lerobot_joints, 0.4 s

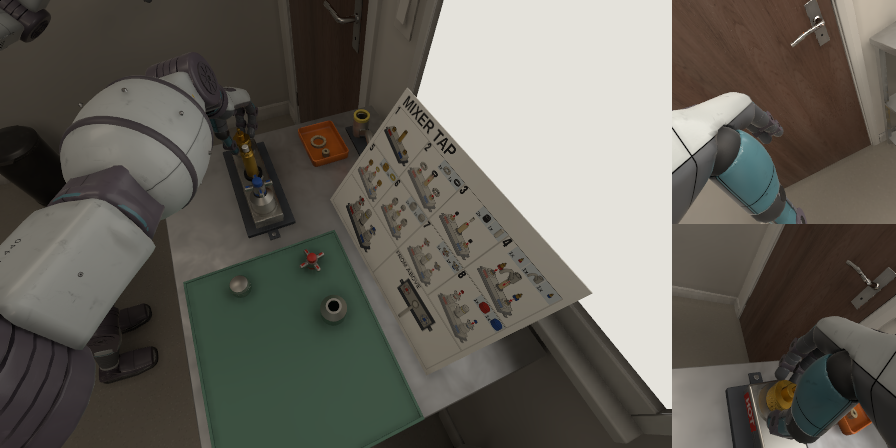R joints 147 40 -108 112 87 -46 27, 726 -6 78, 1 -1 -100, 66 75 0, 41, tips 21 27 153, 34 89 155, 9 89 155. L joints 90 67 -19 108 69 -96 24, 706 475 205, 0 0 -100, -100 0 0, 119, tips 22 14 152, 30 -130 154, 6 -130 154. Torso joints 281. Base. Camera 691 -611 618, 23 47 -85, 91 -41 2
{"right_j1.pos": 147.0, "right_j2.pos": 40.4, "right_j3.pos": -108.1, "right_j4.pos": 111.6, "right_j5.pos": 86.6, "right_j6.pos": -46.2, "right_j7.pos": 26.8, "right_grip.pos": 34, "right_thumb_x.pos": 21.4, "right_thumb_y.pos": 27.3, "right_thumb_z.pos": 153.4, "right_index_x.pos": 33.8, "right_index_y.pos": 88.6, "right_index_z.pos": 154.8, "right_middle_x.pos": 8.7, "right_middle_y.pos": 88.5, "right_middle_z.pos": 154.7, "left_j1.pos": 90.4, "left_j2.pos": 67.1, "left_j3.pos": -19.3, "left_j4.pos": 108.2, "left_j5.pos": 69.0, "left_j6.pos": -96.1, "left_j7.pos": 24.4, "left_grip.pos": 100, "left_thumb_x.pos": 21.5, "left_thumb_y.pos": 13.7, "left_thumb_z.pos": 151.9, "left_index_x.pos": 29.9, "left_index_y.pos": -129.7, "left_index_z.pos": 153.6, "left_middle_x.pos": 5.8, "left_middle_y.pos": -130.2, "left_middle_z.pos": 154.5, "t1.pos": 281.0, "forward.pos": 0.0, "left.pos": 0.0, "turn_left.pos": 0.0}

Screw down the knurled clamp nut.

{"right_j1.pos": 134.6, "right_j2.pos": 40.2, "right_j3.pos": -93.2, "right_j4.pos": 101.5, "right_j5.pos": 110.7, "right_j6.pos": -56.0, "right_j7.pos": -24.3, "right_grip.pos": 34, "right_thumb_x.pos": 21.1, "right_thumb_y.pos": 26.6, "right_thumb_z.pos": 153.4, "right_index_x.pos": 33.8, "right_index_y.pos": 88.5, "right_index_z.pos": 154.8, "right_middle_x.pos": 8.7, "right_middle_y.pos": 88.3, "right_middle_z.pos": 154.6, "left_j1.pos": 90.8, "left_j2.pos": 67.1, "left_j3.pos": -19.2, "left_j4.pos": 108.1, "left_j5.pos": 69.2, "left_j6.pos": -96.4, "left_j7.pos": 24.3, "left_grip.pos": 100, "left_thumb_x.pos": 21.5, "left_thumb_y.pos": 13.7, "left_thumb_z.pos": 151.9, "left_index_x.pos": 29.9, "left_index_y.pos": -129.7, "left_index_z.pos": 153.6, "left_middle_x.pos": 5.8, "left_middle_y.pos": -130.2, "left_middle_z.pos": 154.5, "t1.pos": 277.8, "forward.pos": 0.0, "left.pos": 0.0, "turn_left.pos": 0.0}
